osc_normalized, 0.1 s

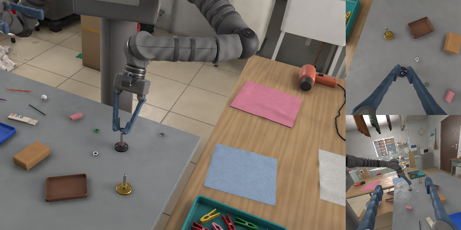R 342 -238 1086, 42 91 -7, 91 -42 -3, 124. L 532 109 866, 41 -12 -90, -28 -96 0, 17. Camera 1353 231 1539, -81 3 -59, -6 99 12

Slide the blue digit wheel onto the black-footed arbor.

[0.000, 0.000, 0.000, 0.000, 0.000, 0.000, -1.00, 0.003, 0.001, -0.008, 0.000, 0.000, 0.000, 1.00]
